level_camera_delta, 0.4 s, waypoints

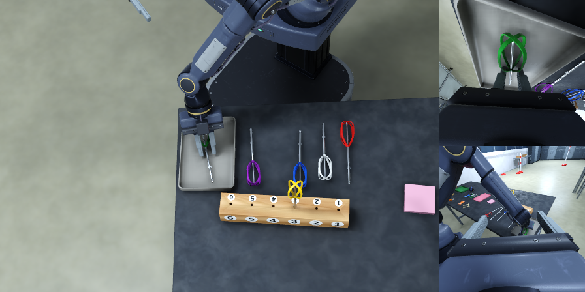R -253 1444 1170, 56 24 -79, -81 0 -58, 110. L -181 1766 919, 8 87 -49, 99 0 16, 24. Camera 1786, -7 88 46, 100 8 0

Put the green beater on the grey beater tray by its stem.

R500500500500500500500 L500490500498500500534
